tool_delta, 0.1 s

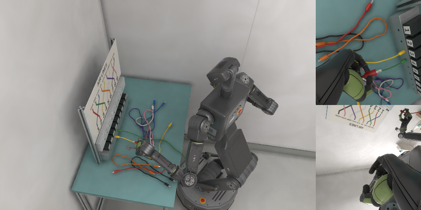R 378 1428 1432, -19 -98 2, -84 15 -51, 17, tips 17 24 107, 17 69 108, 6 44 74, -10 40 66, -21 39 59. L -148 1588 1018, -15 32 93, 22 -91 35, 2, tips 18 -33 107, 19 -56 108, 6 -46 62, -10 -44 56, -22 -42 51. Base. Camera 1746, -1 77 64, 100 2 0

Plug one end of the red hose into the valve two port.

R500500500500500500501t500500500i500501500m500500500r500500500l500500500 L513460536516498496498t502479486i506525478m500500500r500501500l500500500 B500500500
